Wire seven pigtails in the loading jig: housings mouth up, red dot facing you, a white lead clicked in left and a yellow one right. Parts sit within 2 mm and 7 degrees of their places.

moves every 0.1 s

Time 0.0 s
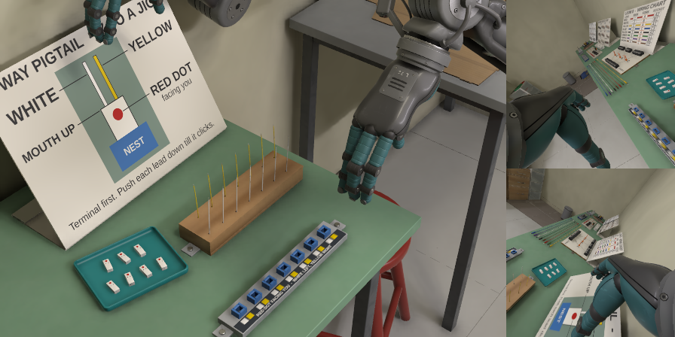C540 R447654526499600499436499424096t515488623i521606624m504606625r487607622e479679594 L533660442500600499564500577096t515512623i521394624m504394625r487393622e624661474

hold
Lm500502500
Li498500500m500519499r500511501
Li496500500m500544485r500542494
Li495500500m501556462r502564467
Lm502543456r503553448
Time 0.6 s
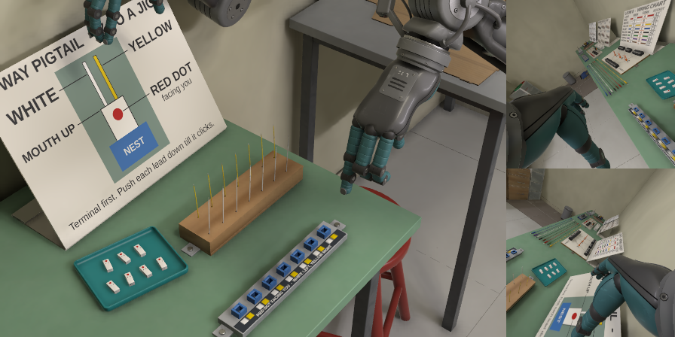C540 R447654526499600499436499424096t515488623i521606624m504606625r487607622e479679594 L533660442500600499564500577077t515512623i517395624m505446601r488448604e624661474

Li498500500m502519468r503525455
Lr501503475
Lm501501494r500500491
Lm500500495r500500496
R500498500 L500498500
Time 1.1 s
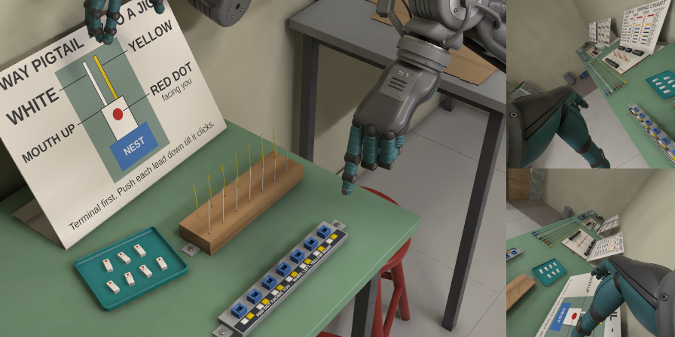C540 R447654526499600499436499424096t515488623i521606624m504606625r487607622e479679594 L533660442500600499564500577072t515512623i516395624m506456576r490460567e624661474

R500493500e500493500 L500493500e500493500
R500486500e500486500 L500486500e500486500
R500479500e500480500 L500479500e500480500
R500475500e498477498 L500475500e499477499
R500472500e498475497 L500472500e498476498
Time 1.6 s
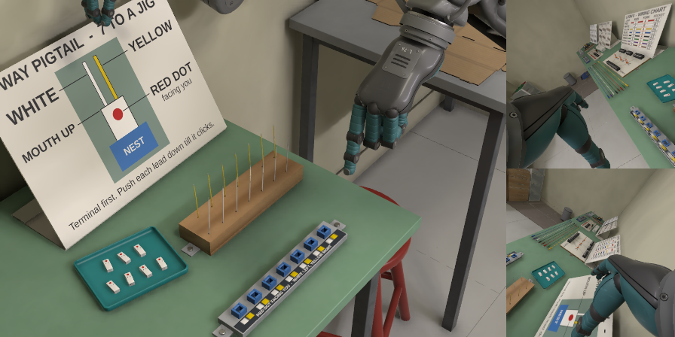C540 R447644526499600499436499424096t515488623i521606624m504606625r487607622e478672594 L533650442500600499564500577072t515512623i516395624m506456574r490460566e623654474

R500475499e499476498 L500475500e499477499
R500478500e500478500 L500478500e500478500
R500479500e500479501 L500479500e500478500
R500479500e500478500 L500478500e500478500
R500478500e500478500 L500478500e500478500
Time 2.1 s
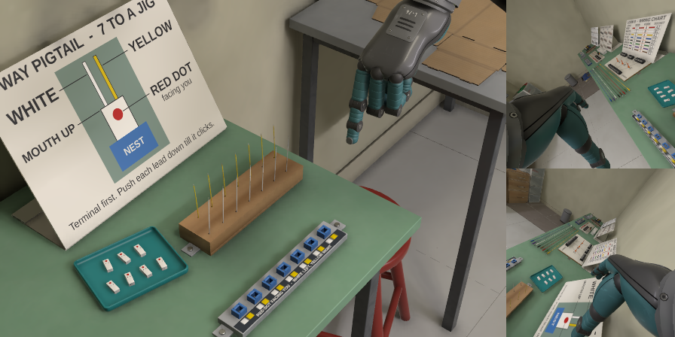C540 R447633526499600499436499424096t515488623i521606624m504606625r487607622e478660593 L533638442500600499564500577072t515512623i516395624m506456574r490460566e623642473

R500479500e501479501 L500479500e500478500
R500478500e501478500 L500479500e500478500
R500479500e501478501 L500479500e500478500
R500478500e500478500 L500478500e500478500
R500479500e500479501 L500479500e500478500
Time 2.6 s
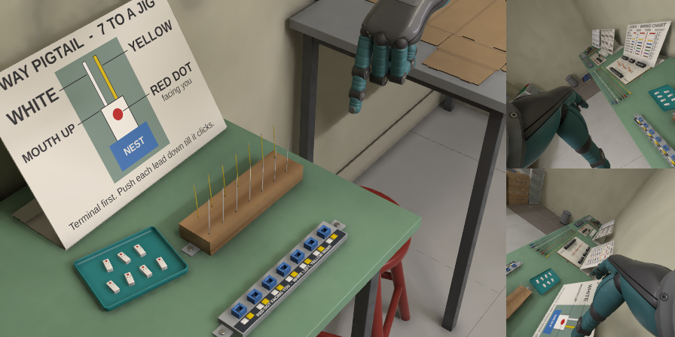C540 R447622526499600499436499424096t515488623i521606624m504606625r487607622e478649593 L533627442500600499564500577072t515512623i516395624m506456574r490460566e623631473

R500482500e502480502 L500482500e501479501
R500488500e503485504 L500488500e502484502
hold
hold
hold
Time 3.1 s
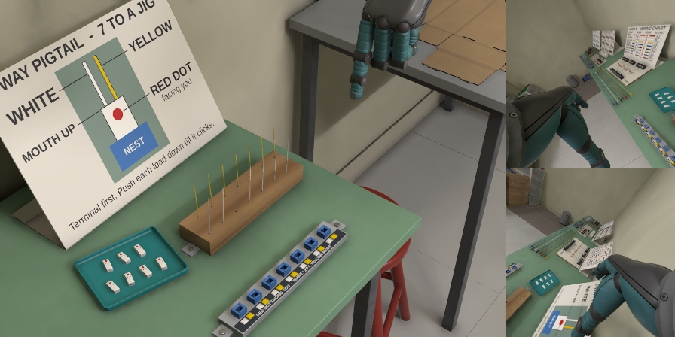C540 R447618526499600500436499424096t515488623i521606624m504606625r487607622e479643594 L533624442500600499564500577072t515512623i516395624m506456574r490460566e624625474

hold
hold
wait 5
R503502497499499501500e500501504 L500510505500499500500t500492502i500507502
R507504494497499502500e499502509 L499523512500498499500t500488501i500511501
R512506491496498503500e499503513 L499537520499497499500t500488501i500511501
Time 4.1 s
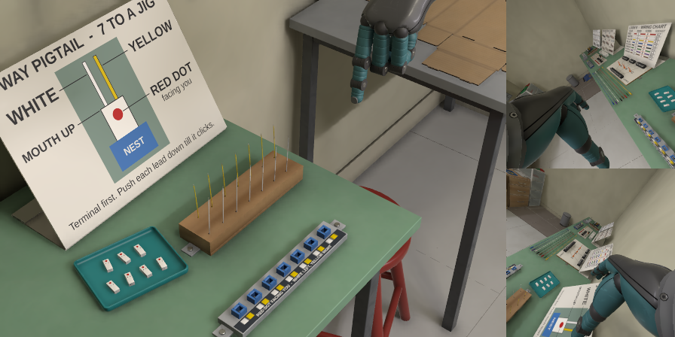C540 R448618525498600498436497423096t515488623i521606624m504606625r487607622e479643596 L533628444501600499563500578062t515506625i516401626m506456574r490460566e625626475

R515507488495498503500e503505512 L499544523499497499500t500490498i500512495
R518509485494497504500 L500549525499497498500t500491493i500512488
R519511484493497504500 L500550526499496498500t500488486i500514483
R519511483492496504500 L499550527499496499500t501489484i501511487
R519510483492496504500 L499550526499496499500t501489488i501510493
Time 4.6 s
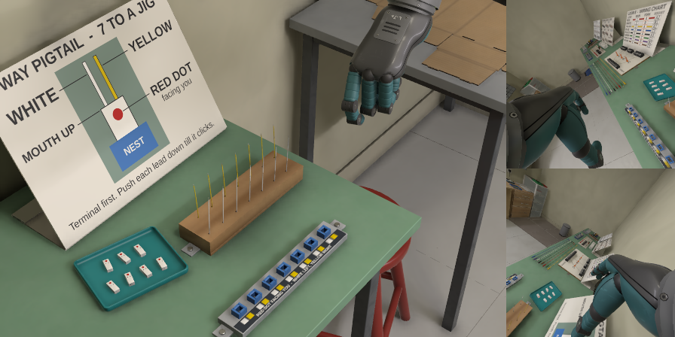C540 R456623517491599487441485421096t515488623i521606624m504606625r487607622e483647601 L533652457503600497558500581033t516487612i516422609m506456574r490460566e631635485

R520510483493496505500 L499550525499496499500t501487494i501510498
R520511483493497505500 L498550526499496498500i501512500
R519511483493497505500 L498550526500496498500t501489499i501505500
R519511483492497504500 L499549526500497499500i501505500
R519511483493496504500 L500549526499496499500e501512519
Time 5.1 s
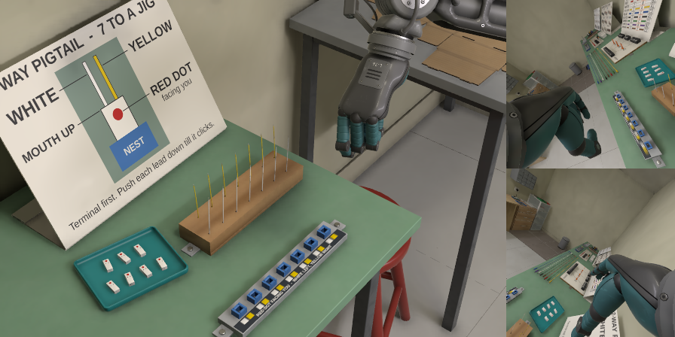C540 R465628507484595474448470420096t515488623i521606624m504606625r487607622e490651606 L532677469506600497553499585011t517472606i518434608m506456574r490460566e633643496

R519511484493496504500 L499549526499496499500t500502500e499512518
R516509486494497504500 L498548525499496499500t500501500e496512519
R513507489495498503500 L499545523499497498500t500502500
R510505492496498503500e501500506 L500534518499498499500t500496499i500506498m500500499r500500498
R506503494497499502500e495499506 L500522511t500498500i500501500m500501500r500500499
